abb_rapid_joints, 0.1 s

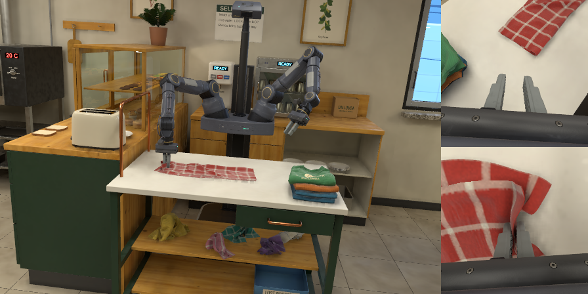R joints 28 70 23 61 -51 52 12, 601 -321 794, 4 3 -100, -2 -100 -3, 6. L joints 50 25 24 109 21 34 -101, 467 299 1000, 40 -50 -77, -78 -63 0, 25. Torso joints 591. Base. Camera 2503 170 1452, -96 -11 -27, -13 99 6
T_ROB_R: MoveAbsJ [28.1,70.5,23.1,61.1,-50.7,52.3,12.1], vmax, fine, tool0;
T_ROB_R: g_MoveTo 5.8;
T_ROB_L: MoveAbsJ [50.0,25.5,24.5,108.7,21.4,34.4,-101.1], vmax, fine, tool0;
T_ROB_L: g_MoveTo 24.8;
Set_torso [591.5];
Set_base [0.0,0.0,0.0];

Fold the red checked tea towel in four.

T_ROB_R: MoveAbsJ [27.8,70.7,22.9,61.4,-50.8,52.0,12.6], vmax, fine, tool0;
T_ROB_R: g_MoveTo 7.0;
Set_base [0.0,-0.2,0.0];
